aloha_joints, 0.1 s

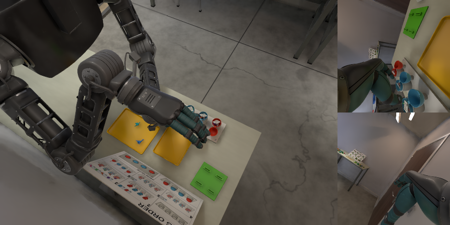R joints 48 13 -26 121 3 -98 30, 587 -119 521, 50 1 -87, 87 0 50, 96, tips 15 -12 123, 21 106 124, 4 106 125, -13 107 122. L joints 17 1 -48 88 -40 -96 27, 499 91 105, -1 66 -75, -100 -1 1, 33, tips 15 -13 124, 15 -80 125, 7 -43 74, -10 -40 66. Torso joints 468. Base. Camera 691 -287 995, -29 35 -89, 84 53 -7
[0.305, 0.013, -0.831, 1.527, -0.697, -1.668, 0.475, 0.35, 0.015, -0.013, 0.124, 0.015, -0.080, 0.125, 0.007, -0.043, 0.074, -0.010, -0.040, 0.066, 0.839, 0.228, -0.462, 2.106, 0.054, -1.707, 0.518, 1.00, 0.015, -0.012, 0.123, 0.021, 0.106, 0.124, 0.004, 0.106, 0.125, -0.013, 0.107, 0.122, 0.468, 0.000, 0.000, 0.000]

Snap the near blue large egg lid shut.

[0.345, -0.010, -0.792, 1.444, -0.655, -1.592, 0.493, 0.35, 0.015, -0.013, 0.124, 0.015, -0.080, 0.125, 0.007, -0.044, 0.073, -0.010, -0.040, 0.066, 0.838, 0.228, -0.462, 2.107, 0.055, -1.708, 0.518, 1.00, 0.015, -0.012, 0.123, 0.021, 0.106, 0.124, 0.004, 0.106, 0.125, -0.013, 0.107, 0.122, 0.468, 0.000, 0.000, 0.000]
